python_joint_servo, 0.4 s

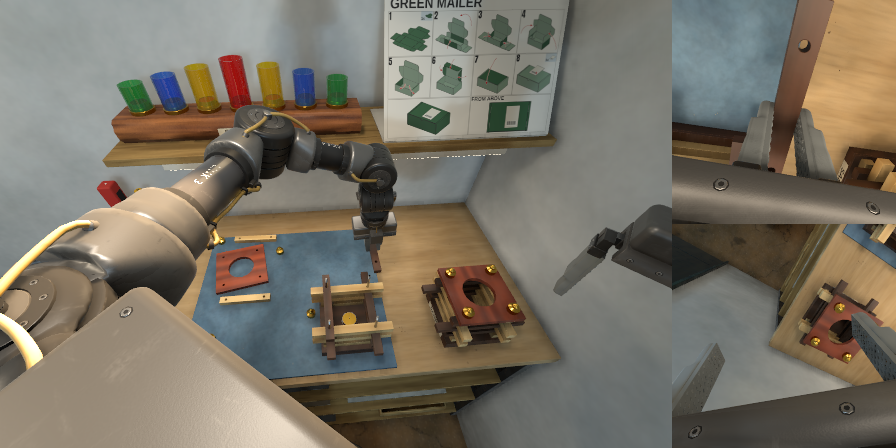R joints 147 20 -125 125 -49 37 -156, 404 -156 468, 0 0 -100, 19 98 0, 110. L joints 86 24 -108 79 -65 -6 2, 606 220 141, 13 -1 -99, 60 -80 8, 19. Torso joints 918. Base. Head 32 46. Camera 118 43 755, 59 37 -72, 53 -85 0
right.servo_j([2.572, 0.342, -2.185, 2.186, -0.854, 0.645, -2.729])
right.gripper.move(0.110)
left.servo_j([1.494, 0.420, -1.890, 1.374, -1.132, -0.108, 0.035])
left.gripper.move(0.019)
torso.move(0.918)
base.move(0.000, 0.000, 0.000)
head.move(0.555, 0.800)

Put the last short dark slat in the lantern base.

right.servo_j([2.571, 0.340, -2.190, 2.187, -0.850, 0.641, -2.728])
left.servo_j([1.586, 0.431, -1.874, 1.706, -1.250, -0.086, 0.338])
left.gripper.move(0.011)
torso.move(0.920)
